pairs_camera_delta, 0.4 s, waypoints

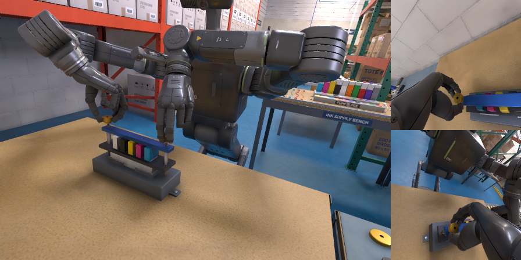R -234 -34 582, -7 93 37, 90 -11 43, 20, tips 15 29 124, 24 64 125, 6 63 125, -10 42 56, -22 42 51. L -65 11 506, -7 93 36, 0 -36 93, 19, tips 15 -28 124, 24 -64 125, 5 -62 125, -10 -43 56, -22 -42 51. Base. Camera 1161, 9 -92 -38

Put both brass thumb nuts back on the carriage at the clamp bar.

R: position x=+0 y=+3 z=+0 rotation rx=+0.0 ry=-0.1 rz=+0.0 grip=-15 thumb thumb_x=+2 thumb_y=+19 thumb_z=-5 index index_x=-3 index_y=-13 index_z=-4 middle middle_x=+0 middle_y=-7 middle_z=-3 ring ring_x=+0 ring_y=+0 ring_z=+0 little little_x=+0 little_y=+0 little_z=+0 | L: position x=+0 y=+2 z=+2 rotation rx=+0.0 ry=+0.0 rz=+0.1 grip=-14 thumb thumb_x=+2 thumb_y=-18 thumb_z=-5 index index_x=-2 index_y=+10 index_z=-3 middle middle_x=+0 middle_y=+8 middle_z=-3 ring ring_x=+0 ring_y=+0 ring_z=+0 little little_x=+0 little_y=+0 little_z=+0 | base forward=+0 left=+0 turn_left=+0.0
